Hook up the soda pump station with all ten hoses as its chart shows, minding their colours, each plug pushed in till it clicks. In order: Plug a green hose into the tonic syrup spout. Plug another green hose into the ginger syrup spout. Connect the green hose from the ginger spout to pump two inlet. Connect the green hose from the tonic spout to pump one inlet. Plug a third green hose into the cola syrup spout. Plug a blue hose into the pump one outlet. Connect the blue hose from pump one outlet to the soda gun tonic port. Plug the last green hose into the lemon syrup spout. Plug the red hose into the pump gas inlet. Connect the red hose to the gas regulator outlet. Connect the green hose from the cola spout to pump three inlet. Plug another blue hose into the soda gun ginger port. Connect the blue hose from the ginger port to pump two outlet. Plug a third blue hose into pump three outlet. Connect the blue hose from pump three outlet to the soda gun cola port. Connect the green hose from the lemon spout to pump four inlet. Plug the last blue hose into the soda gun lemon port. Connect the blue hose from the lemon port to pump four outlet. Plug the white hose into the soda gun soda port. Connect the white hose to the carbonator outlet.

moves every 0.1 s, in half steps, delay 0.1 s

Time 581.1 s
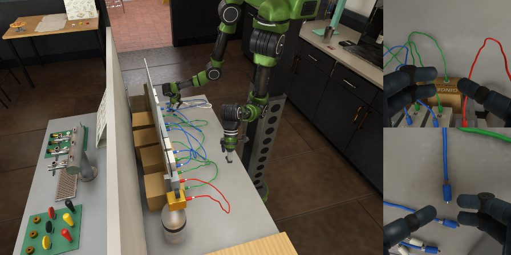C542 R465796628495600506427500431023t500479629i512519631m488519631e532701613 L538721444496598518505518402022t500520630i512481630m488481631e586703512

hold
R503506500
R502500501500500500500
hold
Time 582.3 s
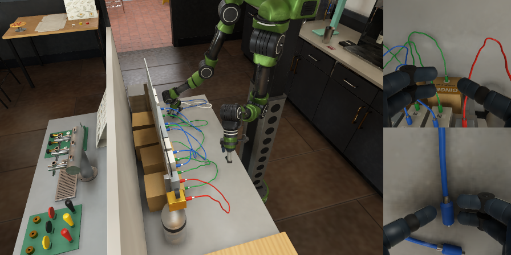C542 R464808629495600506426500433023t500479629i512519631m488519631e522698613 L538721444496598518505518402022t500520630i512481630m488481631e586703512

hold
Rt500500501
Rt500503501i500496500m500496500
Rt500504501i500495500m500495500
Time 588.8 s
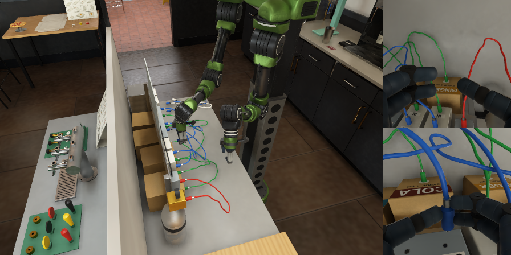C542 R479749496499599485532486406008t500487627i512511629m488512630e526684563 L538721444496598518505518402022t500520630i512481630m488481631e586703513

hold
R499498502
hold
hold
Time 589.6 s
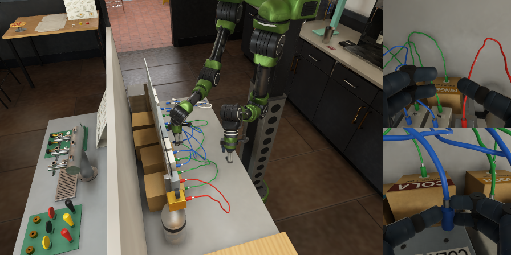C542 R474750495499599485531486406008t500487627i512511629m488512630e523682561 L538721444496598518505518402022t500520630i512481630m488481631e586703512

R481496498
R481498498
R480496497
R478498496
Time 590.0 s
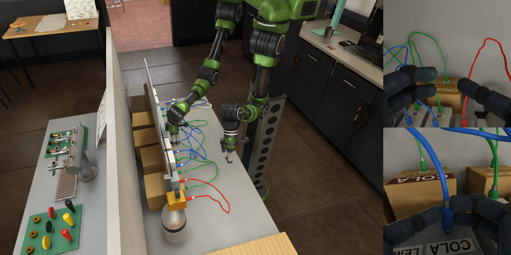C542 R471750494499599485531486406008t500487627i512511630m488512630e521680559 L538721444496598518505518402022t500520630i512481630m488481631e586703513

R474496495
R469496494
R471496495
R478498496498502499500
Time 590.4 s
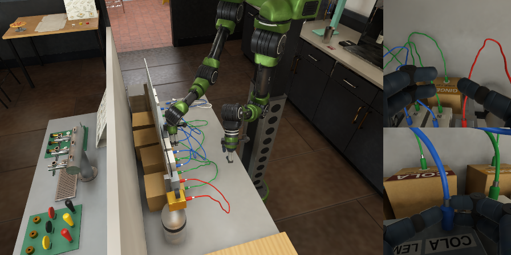C542 R469750494499599486531487406008t500487627i512511630m488512630e519677557 L539721444496598518505518402022t500520630i512481630m488481631e586703512

hold
hold
hold
R488496499
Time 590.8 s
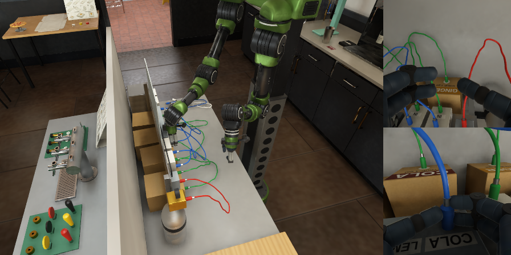C542 R469750494500599485531486406008t500487626i512511630m488512630e518677557 L539721444496598518505518402022t500520630i512481630m488481631e586703512

R497498500m500485492
Rt500511494i500492495m500490494
Rt500501500i500501499m500499499
R496498502500500500500t500494503i500508501m500506501
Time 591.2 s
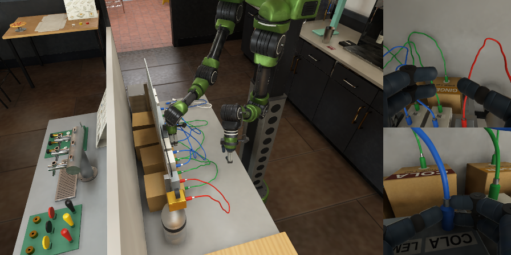C542 R469750494499599485531486406009t500487627i512512630m488513630e519678558 L538721444496598518505518402022t500520630i512481630m488481631e586703512

Rt500492503i500508501m500506501
Rt500493502i500508501m500506500
Ri500504501m500503500
R503498502t500499500i500501500m500501500
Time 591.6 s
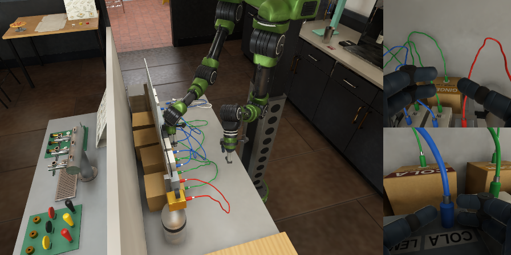C542 R468750494499599485531486406023t500479630i512520631m488519631e519678558 L537721444496598518505518402022t500520630i512481630m488481631e586703512

Rt500501500i500499500
hold
hold
hold
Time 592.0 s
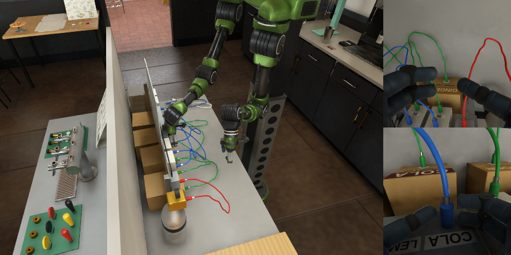C542 R468750494499599485531486406023t500480630i512520631m488520631e519678558 L538721444496598518505518402022t500520630i512481630m488481631e586703513

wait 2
R502496504
R501480506
R505462509
R529448518494496505500
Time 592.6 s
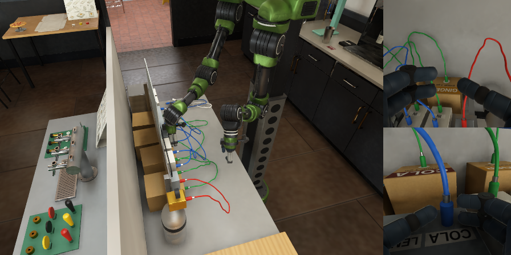C542 R468748494499599485531486406023t500480629i512519631m488520631e519678558 L538721444496598518505518402022t500520630i512481630m488481631e586703513

R560442531487490510500
R577442554482484517500
R575440576479480521500
R558448598483480522500
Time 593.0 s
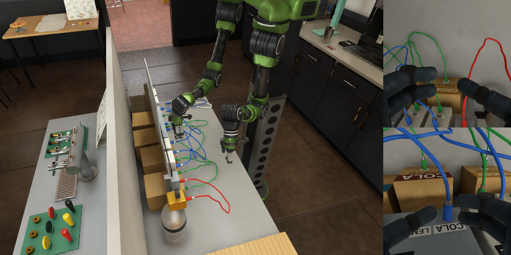C542 R479737502492597475540480410023t500480630i512519631m488520631e532693575 L538721444496598518505518402022t500520630i512481630m488481631e586703513

R538458615491482518500
R516476626502488514500
R500488631510492507500
R492498632515498504500
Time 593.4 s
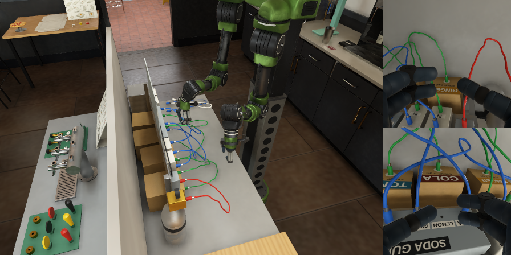C542 R482731523486595472549482415023t500480630i512519631m488520631e542701594 L538721444496598518505518402022t500520630i512481630m488481631e586703512

R490498631516500502500
R492500632516502499500
R492498632518502496500
R490500634518506493500
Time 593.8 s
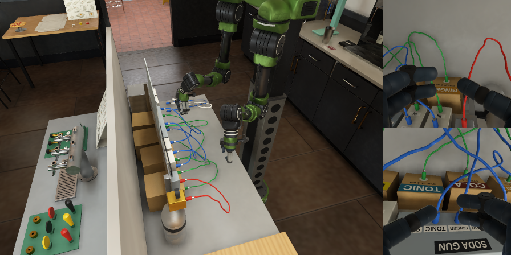C542 R480731547486597481549490413023t500480630i512519631m488520631e547703606 L538721444496598518505518402022t500520630i512481630m488481631e586703512

R489500633519506492500
R487500631516508489500
R487500631515510487500
R487500631515512484500
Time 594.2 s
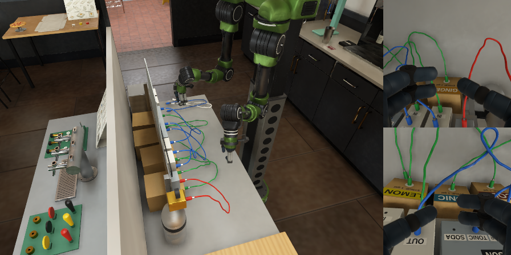C542 R477731570492599491544495410023t500480630i512519631m488520631e552703612 L538721444496598518505518402022t500520630i512481630m488481631e586703512

R490500631515512484500
R490506631513508487500
R490516628509504492500
R491546607
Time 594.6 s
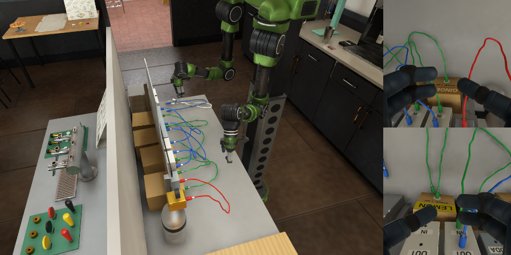C542 R475732594500600498539498408023t500480630i512519631m488520631e555703614 L538721444496598518505518402022t500520630i512481630m488481631e586703512

R496580578506500499500
R497610543
R500624520
R501630506
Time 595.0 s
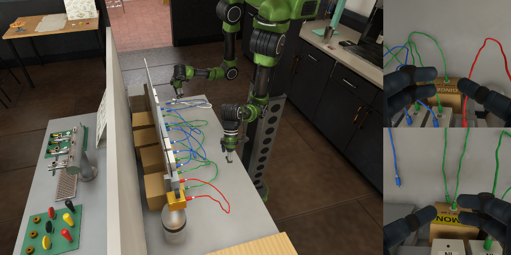C542 R474746604501600500539500408023t500480630i512519631m488520631e560703615 L538721444496598518505518402022t500520630i512481630m488481631e586703512

R503632500
R503634500
R503632500
R503632500
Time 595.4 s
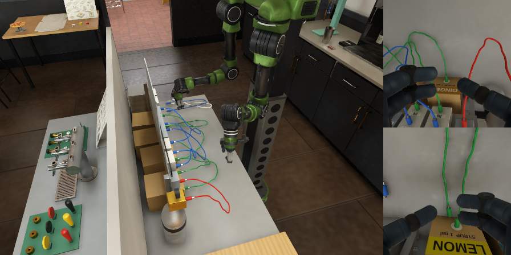C542 R474774604501600501539500408023t500480630i512519631m488520631e560703615 L538721444496598518505518402022t500520630i512481630m488481631e586703512

R503628500
R502616501
R502598501499500502500
R502564501
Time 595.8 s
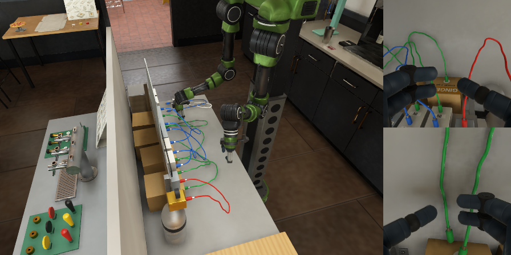C542 R474795604501600500539500408023t500480630i512519631m488520631e554703613 L538721444496598518505518402022t500520630i512481630m488481631e586703512

hold
R502508501
hold
hold
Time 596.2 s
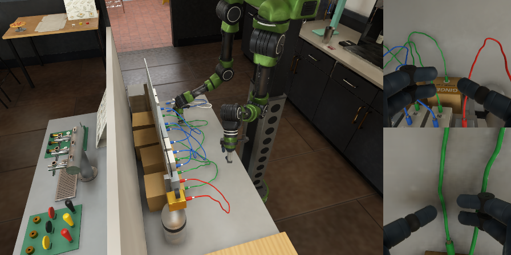C542 R474799604500600500539500408023t500480630i512519631m488520631e553703613 L538721444496598518505518402022t500520630i512481630m488481631e586703512

R500510503500496500500t500503500i500497500m500497500
R498522506500492500500t500502499i500499499m500498499
R495530509500490500500t500504498i500497499m500496499
R495530509499490502500t500501500i500499500m500499500
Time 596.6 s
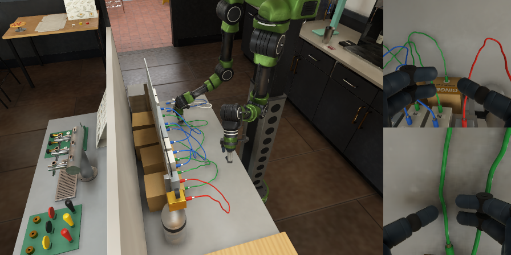C542 R473803605501600500543500410018t500482629i512517630m488517630e551703612 L538721444496598518505518402022t500520630i512481630m488481631e586703512

R497528508499490502500t500504499i500497499m500497499
R499526504t500499501i500500501m500500501
R500522503502496501500
R500520503
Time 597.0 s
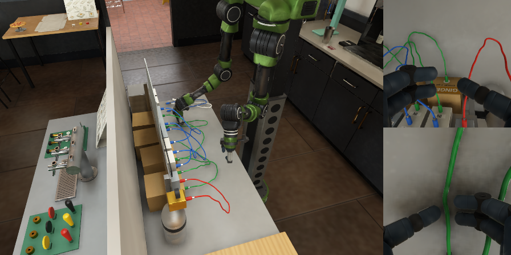C542 R472808606500600500547500412016t500483629i512516631m488516631e549703612 L538721444496598518505518402022t500520630i512481630m488481631e586703512

hold
hold
hold
Rt500503501i500495500m500495500
Rt500504501
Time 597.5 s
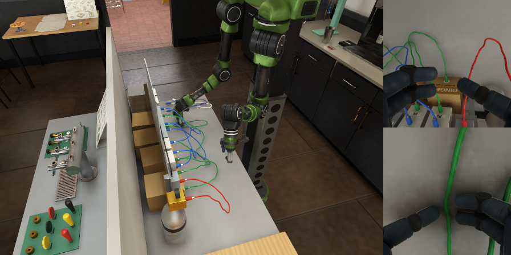C542 R472809606500600501547501412016t500483629i512516631m488516631e548703611 L538721444496598518505518402022t500520630i512481630m488481631e586703512

Ri500495500m500494500
R503502500t500504501i500495500m500494500
Rt500504501i500495500m500494500
Rt500504501i500494500m500494500
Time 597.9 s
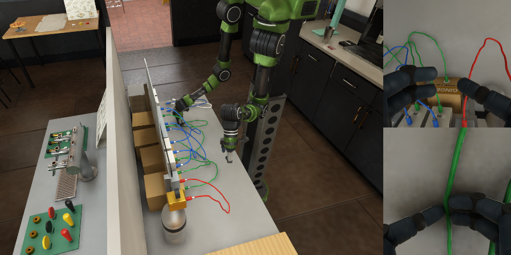C542 R472809606500600501547501412003t500489629i512509631m488508631e548703611 L538721444496598518505518402022t500520630i512481630m488481631e586703512

Rt500504500i500494499m500494499
Rt500505500i500494499m500494499
Rt500500499i500494499m500493499
Ri500493499m500498499
